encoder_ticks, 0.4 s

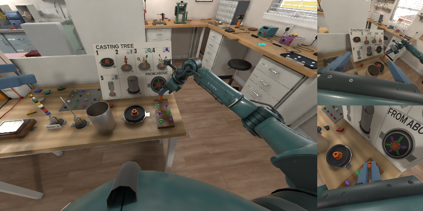R joints 53 34 -43 90 -112 74 -17, 583 -135 88, 36 49 -79, 81 -59 0, 10. L joints 29 36 24 124 -97 89 -10, 452 277 313, 70 -65 -29, -68 -74 2, 110. Torso joints 411. Base. Camera 109 -17 462, 70 -15 -70, -21 -98 0
2649,2439,1560,3068,776,2894,1858,10,2375,2453,2316,3458,939,3061,1929,110,411,0,0,2048

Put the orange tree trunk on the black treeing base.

2675,2438,1564,3073,787,2920,1873,0,2375,2453,2316,3457,939,3061,1929,110,411,0,0,2048
